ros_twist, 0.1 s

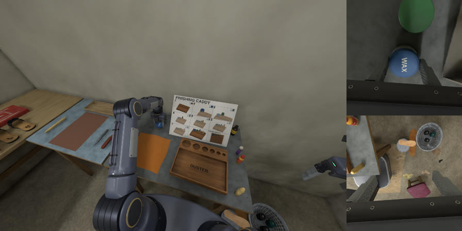R 336 -471 260, 0 0 -100, 0 -100 0, 110. L 619 296 33, 0 0 -100, -6 -100 0, 58. Base. Camera 52 22 723, 70 20 -69, 27 -96 0

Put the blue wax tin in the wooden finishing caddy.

right_twist: {linear: {x: 0.003, y: 0.002, z: 0.000}, angular: {x: 0.00, y: 0.00, z: 0.00}}
right_gripper: {position: 0.110}
left_twist: {linear: {x: -0.039, y: -0.042, z: 0.119}, angular: {x: 0.00, y: 0.00, z: 0.00}}
left_gripper: {position: 0.053}
cmd_vel: {linear: {x: 0.000, y: 0.000}, angular: {z: 0.00}}
